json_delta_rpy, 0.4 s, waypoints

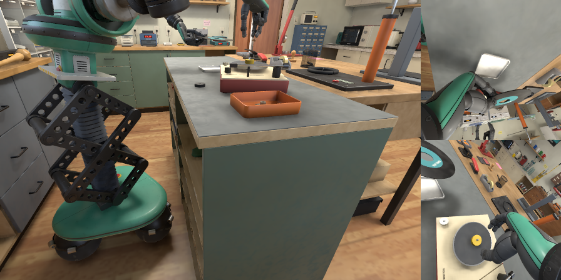R 466 -464 1045, 0 1 -100, 100 -2 0, 51, tips 15 14 124, 23 80 125, 6 80 125, -10 40 66, -22 39 60. L 568 -109 1020, 45 -89 0, 13 6 99, 0, tips 15 -40 124, 24 -50 125, 6 -53 125, -10 -43 56, -22 -42 51. Base. Camera -275 -965 1057, 64 60 -47, 69 -72 1

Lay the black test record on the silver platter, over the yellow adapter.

{"right": {"position": {"x": -0.3, "y": -1.5, "z": -0.6}, "rotation": {"roll": 0.1, "pitch": 0.0, "yaw": 0.0}, "grip": 0.54, "thumb": {"thumb_x": 0.1, "thumb_y": -0.3, "thumb_z": 0.0}, "index": {"index_x": 0.0, "index_y": 0.2, "index_z": 0.0}, "middle": {"middle_x": 0.0, "middle_y": -0.1, "middle_z": 0.0}, "ring": {"ring_x": 0.0, "ring_y": 0.2, "ring_z": 0.6}, "little": {"little_x": 0.2, "little_y": 0.0, "little_z": 0.0}}, "left": {"position": {"x": -0.1, "y": -1.3, "z": 0.1}, "thumb": {"thumb_x": 4.7, "thumb_y": -22.2, "thumb_z": -9.7}, "index": {"index_x": -4.1, "index_y": 13.0, "index_z": -6.0}, "middle": {"middle_x": -0.5, "middle_y": 7.3, "middle_z": -3.3}, "ring": {"ring_x": -0.1, "ring_y": -0.3, "ring_z": -0.2}, "little": {"little_x": 0.4, "little_y": 0.0, "little_z": 0.0}}, "base": {"forward": -25.7, "left": -61.8, "turn_left": 0.1}}
